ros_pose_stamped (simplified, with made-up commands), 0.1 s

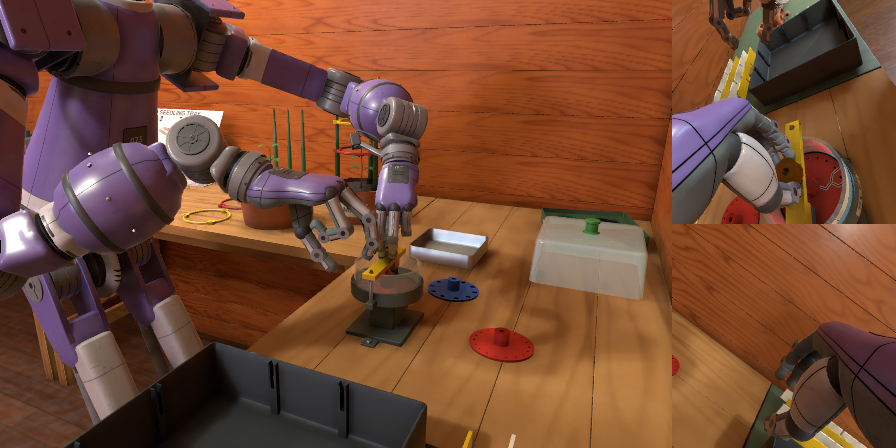R 518 -108 212, 47 9 -88, 87 15 47, 39, tips 15 20 124, 24 74 125, 6 74 126, -10 40 66. L 482 113 144, -1 1 -100, -34 94 1, 23, tips 16 -28 124, 24 -65 125, 6 -66 125, -10 -41 57. Base. Camera 780 -630 434, -45 84 -30, 88 47 -1
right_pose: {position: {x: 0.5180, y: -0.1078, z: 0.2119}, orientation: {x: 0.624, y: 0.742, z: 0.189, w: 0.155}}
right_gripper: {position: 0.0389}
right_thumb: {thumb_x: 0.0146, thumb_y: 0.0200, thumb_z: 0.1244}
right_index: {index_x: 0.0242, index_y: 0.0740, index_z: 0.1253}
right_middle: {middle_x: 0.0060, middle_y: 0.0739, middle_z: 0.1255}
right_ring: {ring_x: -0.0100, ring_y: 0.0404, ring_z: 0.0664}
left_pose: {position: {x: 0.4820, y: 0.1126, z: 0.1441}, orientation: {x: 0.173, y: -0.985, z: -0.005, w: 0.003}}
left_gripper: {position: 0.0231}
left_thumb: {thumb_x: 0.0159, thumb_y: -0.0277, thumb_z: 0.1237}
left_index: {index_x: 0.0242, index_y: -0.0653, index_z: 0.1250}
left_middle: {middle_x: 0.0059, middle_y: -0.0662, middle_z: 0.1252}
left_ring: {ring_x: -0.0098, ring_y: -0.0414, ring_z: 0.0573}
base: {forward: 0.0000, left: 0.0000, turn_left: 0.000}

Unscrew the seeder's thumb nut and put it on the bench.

right_pose: {position: {x: 0.5186, y: -0.1074, z: 0.2119}, orientation: {x: 0.625, y: 0.742, z: 0.188, w: 0.155}}
right_gripper: {position: 0.0393}
right_thumb: {thumb_x: 0.0147, thumb_y: 0.0197, thumb_z: 0.1244}
right_index: {index_x: 0.0242, index_y: 0.0742, index_z: 0.1254}
right_middle: {middle_x: 0.0060, middle_y: 0.0741, middle_z: 0.1256}
right_ring: {ring_x: -0.0100, ring_y: 0.0404, ring_z: 0.0665}
left_pose: {position: {x: 0.4815, y: 0.1133, z: 0.1441}, orientation: {x: 0.362, y: -0.932, z: 0.000, w: 0.002}}
left_gripper: {position: 0.0085}
left_thumb: {thumb_x: 0.0167, thumb_y: -0.0447, thumb_z: 0.1185}
left_index: {index_x: 0.0227, index_y: -0.0569, index_z: 0.1228}
left_middle: {middle_x: 0.0060, middle_y: -0.0567, middle_z: 0.1221}
left_ring: {ring_x: -0.0098, ring_y: -0.0422, ring_z: 0.0556}
base: {forward: -0.0002, left: -0.0001, turn_left: 0.000}
